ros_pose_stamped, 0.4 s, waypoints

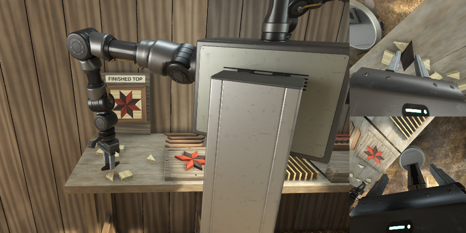R 317 12 453, 0 0 -100, 0 -100 0, 110. L 61 605 59, 0 0 -100, 32 95 0, 36. Base. Camera -673 -91 654, 83 43 -35, 46 -89 2
right_pose: {position: {x: 0.3167, y: 0.0124, z: 0.4528}, orientation: {x: 1.000, y: 0.000, z: 0.000, w: 0.000}}
right_gripper: {position: 0.1100}
left_pose: {position: {x: 0.0607, y: 0.6055, z: 0.0586}, orientation: {x: 0.162, y: 0.987, z: 0.002, w: 0.001}}
left_gripper: {position: 0.0362}
base: {forward: 0.0000, left: 0.0000, turn_left: 0.000}

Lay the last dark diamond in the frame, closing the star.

right_pose: {position: {x: 0.3168, y: 0.0125, z: 0.4527}, orientation: {x: 1.000, y: 0.000, z: 0.000, w: 0.000}}
left_pose: {position: {x: 0.1748, y: 0.4800, z: 0.0736}, orientation: {x: 0.240, y: 0.971, z: -0.001, w: 0.001}}
left_gripper: {position: 0.0263}
